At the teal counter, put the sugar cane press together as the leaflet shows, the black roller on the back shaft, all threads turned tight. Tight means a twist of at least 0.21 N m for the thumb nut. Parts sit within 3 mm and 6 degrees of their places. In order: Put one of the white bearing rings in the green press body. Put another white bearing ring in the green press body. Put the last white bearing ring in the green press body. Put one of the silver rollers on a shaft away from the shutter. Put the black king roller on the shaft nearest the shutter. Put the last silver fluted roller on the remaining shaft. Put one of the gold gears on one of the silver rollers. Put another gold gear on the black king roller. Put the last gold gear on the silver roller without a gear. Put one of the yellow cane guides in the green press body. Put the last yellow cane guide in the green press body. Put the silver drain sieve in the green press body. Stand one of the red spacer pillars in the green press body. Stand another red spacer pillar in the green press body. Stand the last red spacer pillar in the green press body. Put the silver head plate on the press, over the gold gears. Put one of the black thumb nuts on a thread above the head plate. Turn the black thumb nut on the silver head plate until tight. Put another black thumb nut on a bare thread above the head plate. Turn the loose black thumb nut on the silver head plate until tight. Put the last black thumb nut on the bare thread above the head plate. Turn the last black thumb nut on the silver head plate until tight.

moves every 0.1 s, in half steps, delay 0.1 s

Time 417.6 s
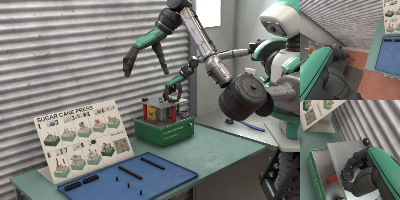C515 R526624714501600501404501527023t513527624i524567626m506564625r490540559l479540553e632561700 L495550529501600500600499493096t515512623i521394624m504394625r487393622l472396602e556559478

R499498494500470500500t500499500e500506502
R499498496500436500500t501499500i500502500m500502500
R499498496500418500500t501498500i500503500m500502500
R500498500500412500500t500497500i500503500m500503500
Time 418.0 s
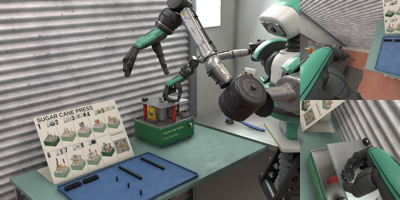C515 R525624713501600501400501503028t513524624i524568626m505567625r490540561l478540554e630562700 L495550529501600500600499493096t515512623i521394624m504394625r487393622l472396602e556559478

R498500500500408500500
R498500500500402500500m500502500e429516500
R498500500500390500500t501500500r500500502l500500502
R498498500498382500500t503506500i500494499m501496500r500500505l501499505e373516480
